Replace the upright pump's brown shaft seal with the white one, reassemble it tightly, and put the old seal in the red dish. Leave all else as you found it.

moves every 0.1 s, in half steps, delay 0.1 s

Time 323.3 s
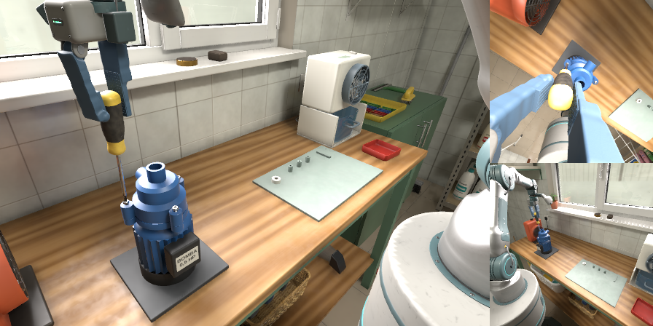C529 R451541358501600500548500588028e543461341

R511490480499600502500
R509496474499620502500
R501496477498622501500
R494498479498622499500
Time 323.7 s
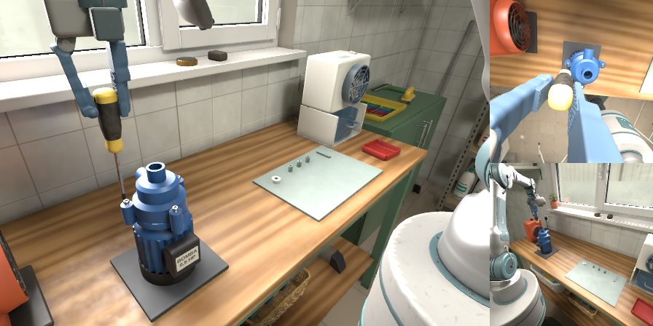C529 R452540354499600500594501535028e545459339

R491498484498622499500
R487498485498624501500
R486496487498624501500
R483496492498624501500
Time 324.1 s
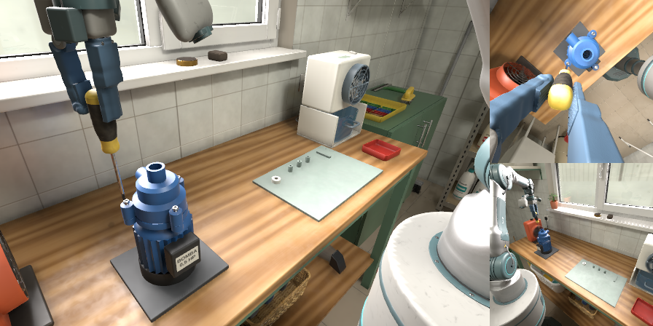C529 R449540351500600500586500449028e542461338

R483496499501622502500
R482498503501622502500
R485496506499624502500
R487496512499624502500
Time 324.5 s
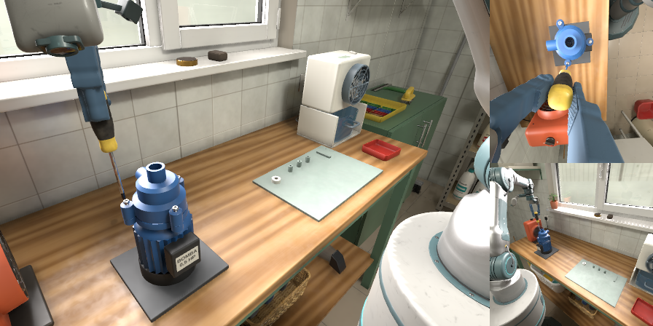C529 R445540351501600500525500403028e539464338

R490496515501624502500
R494496516501622502500
R499496517501622502500
R503496518501622502500
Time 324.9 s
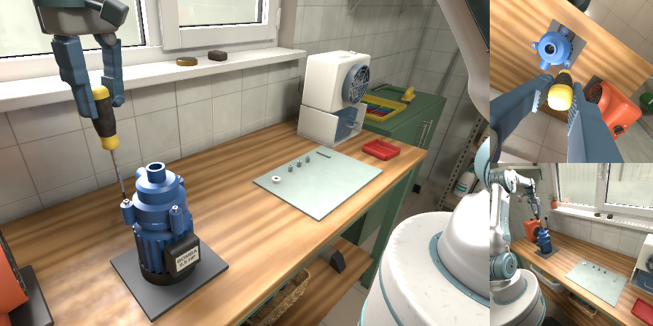C529 R442540354501600500440500420028e536466340

R506498519501624502500
R511498517501624502500
R515496514501620502500
R517496508501612502500
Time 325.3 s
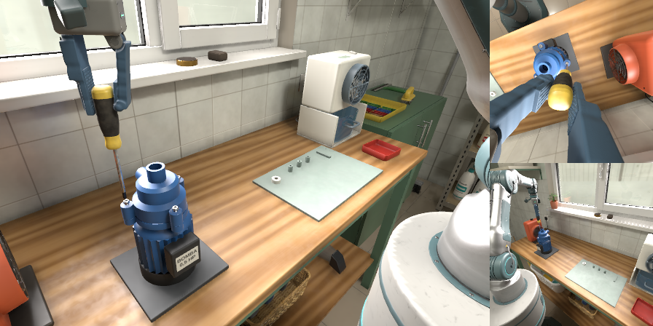C529 R443540358500600499400500498028e537466342

R515498502502596499500
R510500499502558499500
R504498499
R502496499500502500500
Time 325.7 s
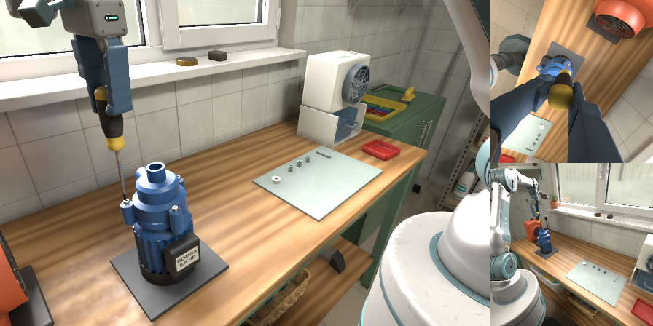C529 R445540360500600500420500560028e539464342

R504496499
R504498499500502500500
R504502501
R504506501500498500500
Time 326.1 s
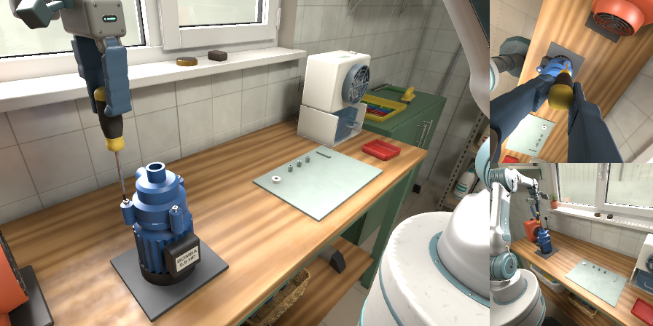C529 R445540360500600500421500561028e539464342

R502506499500484500500
R496502495500464500500
R491500490500430500500
R487500485500402500500
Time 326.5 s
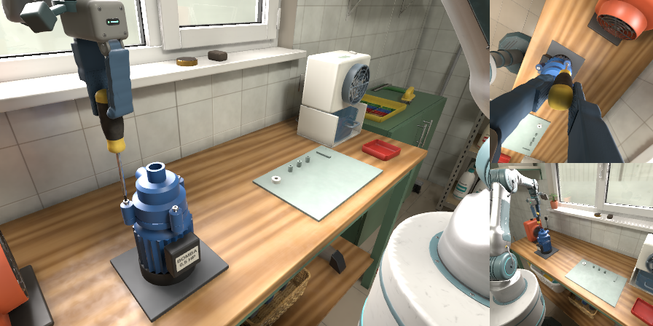C529 R445541360500600500414500551028e538465342

R489500483500388500500
R494500479499386502500
R500500477499386502500
R504500478499386502500
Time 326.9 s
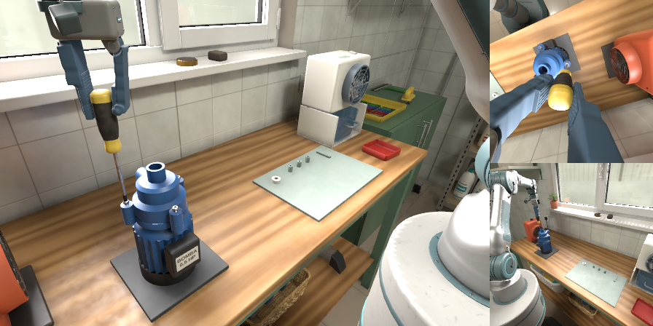C529 R442541357501600500402501479028e535467341

R508500479498384501500
R511500480498384501500
R513500481498386501500
R518500484500386500500
